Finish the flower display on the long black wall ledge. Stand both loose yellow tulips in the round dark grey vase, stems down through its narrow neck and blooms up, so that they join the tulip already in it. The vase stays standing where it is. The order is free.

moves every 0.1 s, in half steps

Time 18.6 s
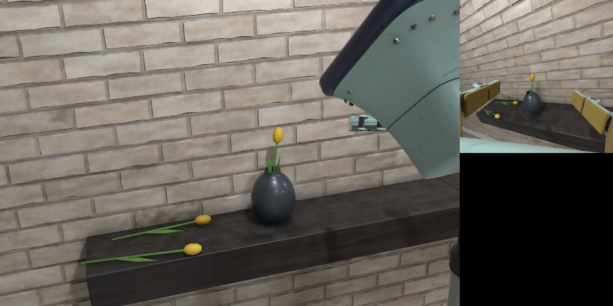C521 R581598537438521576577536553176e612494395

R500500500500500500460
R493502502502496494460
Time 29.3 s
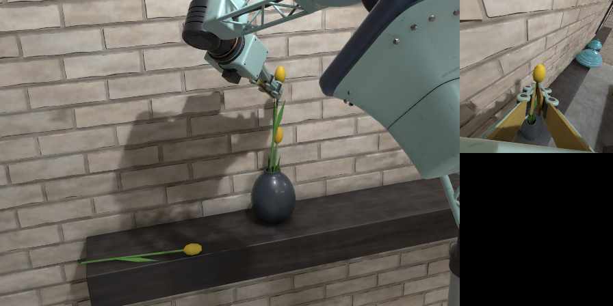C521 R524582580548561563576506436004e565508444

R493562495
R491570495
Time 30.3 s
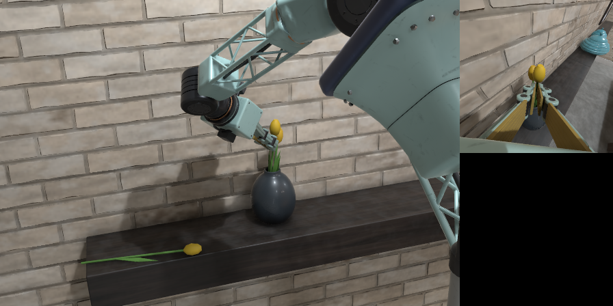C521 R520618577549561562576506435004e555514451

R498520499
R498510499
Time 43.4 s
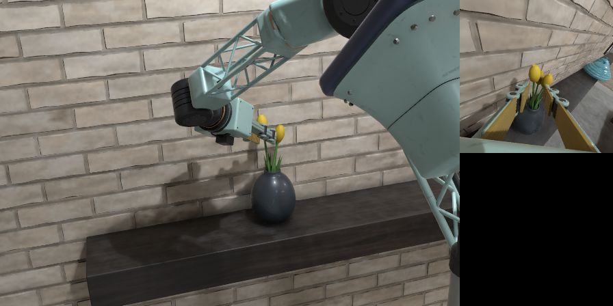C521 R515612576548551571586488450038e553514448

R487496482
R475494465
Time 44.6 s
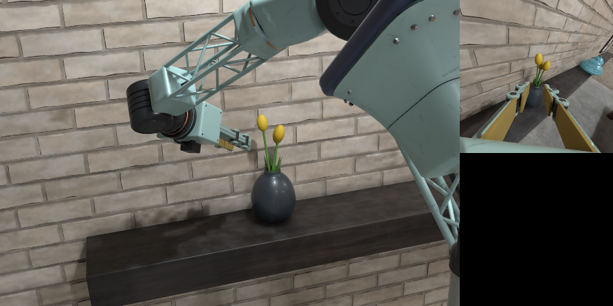C521 R497606550549550571586488450038e547512435

hold
hold
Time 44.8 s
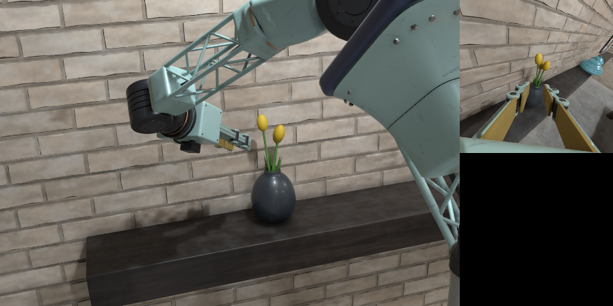C521 R497606550549550571586488450038e547512435

hold
hold
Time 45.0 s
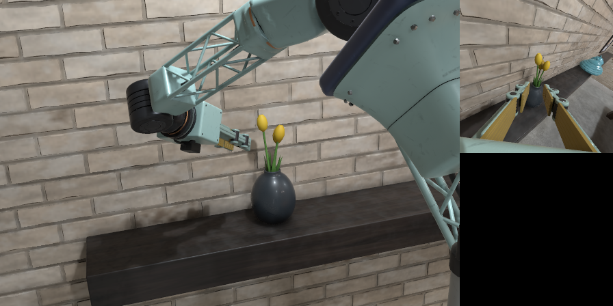C521 R497606550549550571586488450038e547512435

hold
hold
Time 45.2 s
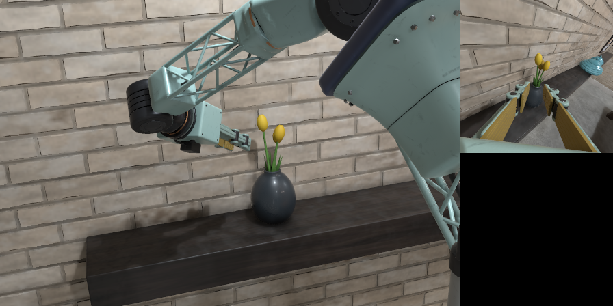C521 R497606550549550571586488450038e547512435

done
